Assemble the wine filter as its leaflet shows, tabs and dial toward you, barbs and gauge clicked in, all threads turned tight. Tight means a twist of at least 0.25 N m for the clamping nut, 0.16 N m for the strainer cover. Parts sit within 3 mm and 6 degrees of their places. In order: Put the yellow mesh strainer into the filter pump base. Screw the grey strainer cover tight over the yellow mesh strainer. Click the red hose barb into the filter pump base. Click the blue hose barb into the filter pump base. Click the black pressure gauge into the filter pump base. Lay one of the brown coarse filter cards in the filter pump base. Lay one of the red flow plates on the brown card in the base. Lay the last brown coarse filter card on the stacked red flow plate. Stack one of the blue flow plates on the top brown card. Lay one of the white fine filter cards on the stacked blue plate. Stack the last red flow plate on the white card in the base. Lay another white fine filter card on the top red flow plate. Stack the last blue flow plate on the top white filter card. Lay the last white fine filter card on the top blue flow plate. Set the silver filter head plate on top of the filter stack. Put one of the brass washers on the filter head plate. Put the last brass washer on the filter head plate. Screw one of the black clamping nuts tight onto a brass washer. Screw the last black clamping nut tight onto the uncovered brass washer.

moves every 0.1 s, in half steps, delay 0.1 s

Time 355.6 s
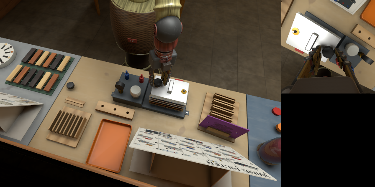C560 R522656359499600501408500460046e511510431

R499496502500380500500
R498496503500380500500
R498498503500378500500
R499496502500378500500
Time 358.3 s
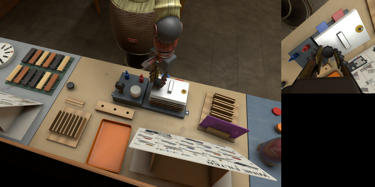C560 R522656359499600501560501420035e511511431

R499498502500622500500
R499498502500622500500
R499498502500622500500
R499498502500622500500
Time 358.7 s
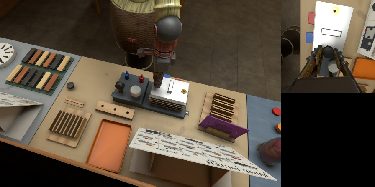C560 R522656359500600501482501402035e511511431

R499498502500620500500
R499498502500620500500
R499498502500622500500
R499498502500622500500
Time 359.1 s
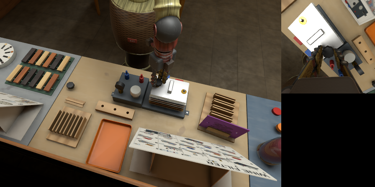C560 R522656359500600501414500449035e511511431

R499498502500622500500
R499498502500620500500
R499498502500620500500
R499498502500622500500
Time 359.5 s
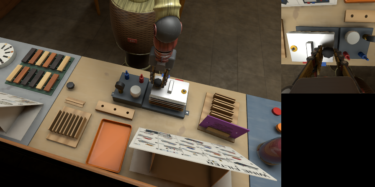C560 R522656359500600501405500531035e511511431

R499498502500622500500
R499498502500622500500
R499498502500620500500
R499498502500620500500
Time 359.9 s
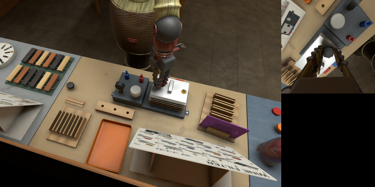C560 R522656359500600500461499592035e511511431

R499498502500622500500
R499498502500622500500
R499498502500622500500
R499498502500620500500
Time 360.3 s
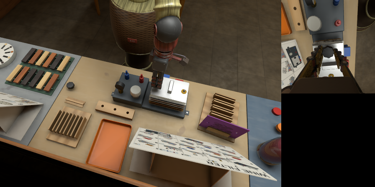C560 R522656359499600500543500590035e511511431

R499498502500614500500
R499498502500574500500
R499498502500530500500
hold
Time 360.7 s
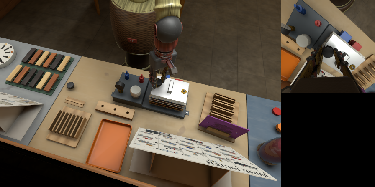C560 R522656359499600501592501538035e511511431

hold
R499498502500500500511
hold
hold
hold
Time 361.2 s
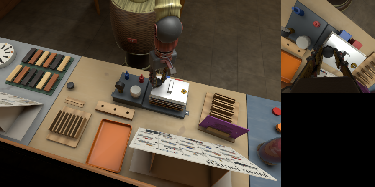C560 R522656359499600501593501536036e511511431

hold
hold
R497496505500492500500
R498496503500454500500
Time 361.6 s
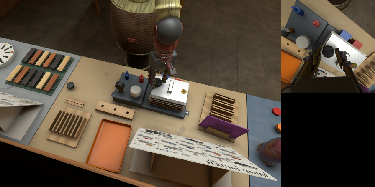C560 R522657359499600501593501536046e511511431

R498496503500412500500
R499496502500388500500
R499496502501384498500
R499496502501382498500
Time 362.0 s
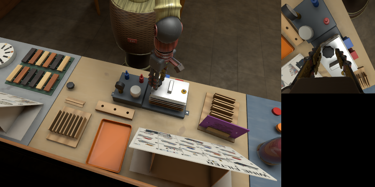C560 R522656359499600501564500577046e511511431

R498496503498382499500
R499496504498384499500
R499496504500384500500
R499496502500384500500
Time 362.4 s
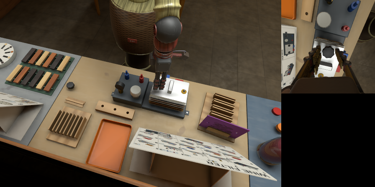C560 R522656359499600500487500599046e511511432

R499498502500382500500
R498498503500382500500
R498496503500384500500
R498496503500384500500
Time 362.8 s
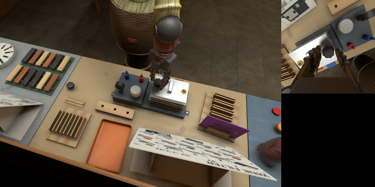C560 R522657359499600501419499558046e511511431

R499496502500384500500
R499498502500382500500
R499496502500382500500
R498496503500384500500
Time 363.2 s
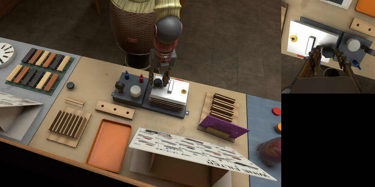C560 R522656359499600501402499480046e511511431

R498496503500384500500
R498496503500384500500
R499496502500384500500
R499496502498382499500
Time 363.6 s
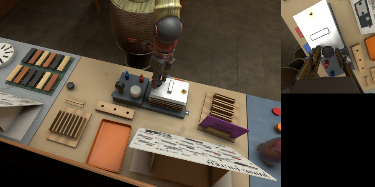C560 R522656359499600501448500415046e511511431

R499498502500382500500
R498498503500384500500
R500496503500392500500
R499496502500428500500
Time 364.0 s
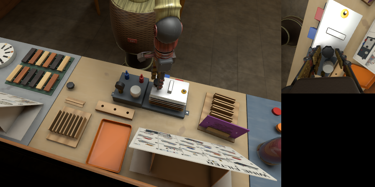C560 R522657359499600501527501404046e511511431

Re503492482
hold
Re502496487
hold
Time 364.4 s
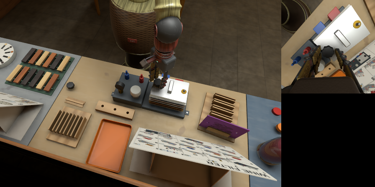C560 R522656359499600501556501417046e511510430

R499496504
R499496504500500500460
R498496503498500499460
R499496502498500499460
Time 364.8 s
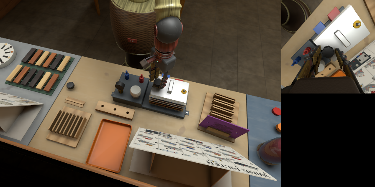C560 R522656359499600501555501417046e511510430

hold
R499496502500500500460
R499496502500500500462
hold
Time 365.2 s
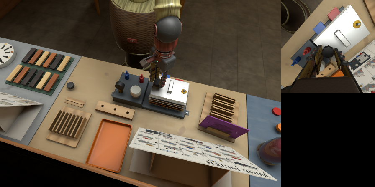C560 R522656359499600500555501417037e511510430

hold
hold
hold
R499498502500508500500
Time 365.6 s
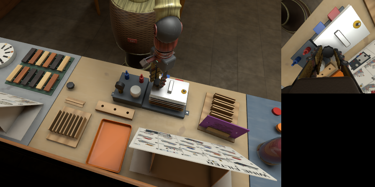C560 R522656359499600500555501417036e511510430

R499498502500548500500
R499498502500594500500
R499498502500620500500
R499498502500624500500
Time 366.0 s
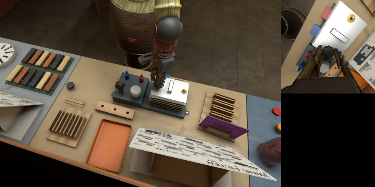C560 R522656359499600501527501404036e511510430

R499498502500624500500
R499498502500624500500
R499498502500626500500
R499498502500626500500
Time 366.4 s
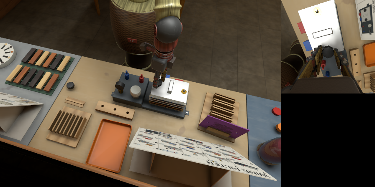C560 R522656359499600501443500418036e511510430

R499498502500626500500
R499498502500624500500
R499498502500624500500
R499498502500626500500
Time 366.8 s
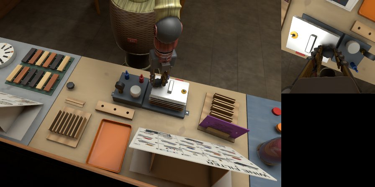C560 R522656359499600501400499491036e511510430

R499498502500626500500
R499498502500620500500
R499498502499598502500
R499498502499576502500
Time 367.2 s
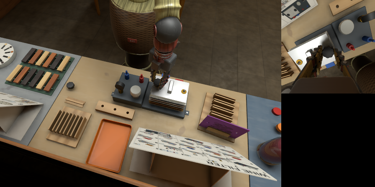C560 R522657359500600501429499570036e511510430

R499498502500562500500
R499498502500560500500
R499498502500560500500
R499498502500556500500
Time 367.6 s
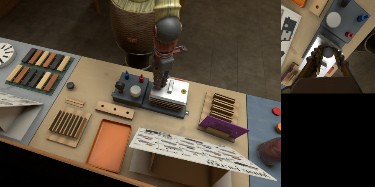C560 R522657359500600501470499595036e511510430

R499498502500544500500
R499498502500530500500
R499498502500522500500
R499498502500520500500
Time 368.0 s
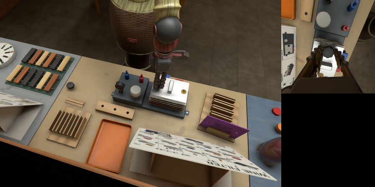C560 R522657359500600501500499600036e511510430

R499496502500494500500
hold
hold
hold
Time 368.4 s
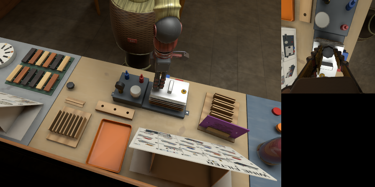C560 R522657359500600501502499600036e511510430

hold
R499496502500498500516
hold
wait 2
R498498503500498500500
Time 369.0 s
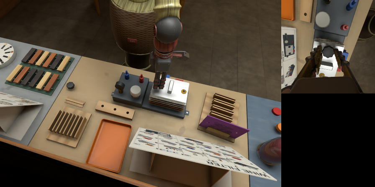C560 R522656359500600501501499600043e511510431

hold
hold
hold
R499484502
R500458503500496500500
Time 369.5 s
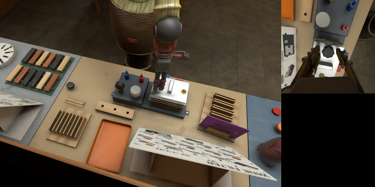C560 R522657359500600501500499600052e511510430

R482440502498478499500
R442448505498444499500
R403472509500414500500
R380494513500398500500
